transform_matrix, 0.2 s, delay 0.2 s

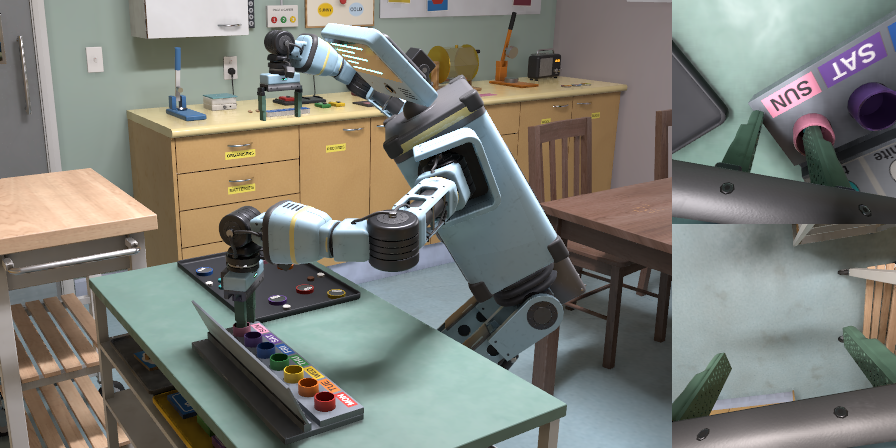R 524 -342 335, 1 0 -100, 76 65 1, 110. L 497 472 37, 0 -3 -100, 17 98 -3, 40. Base. Camera 223 1935 702, 6 -95 -29, -100 -6 0
right matrix: -0.645 0.764 0.007 0.524 0.764 0.645 0.003 -0.342 -0.002 0.007 -1.000 0.335; gripper: 0.110
left matrix: -0.985 0.174 0.000 0.497 0.174 0.984 -0.030 0.472 -0.005 -0.030 -1.000 0.037; gripper: 0.040
base: 0.000 0.000 0.000

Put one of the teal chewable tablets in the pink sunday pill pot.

left matrix: -0.985 0.175 0.007 0.497 0.175 0.984 -0.017 0.473 -0.010 -0.015 -1.000 0.060
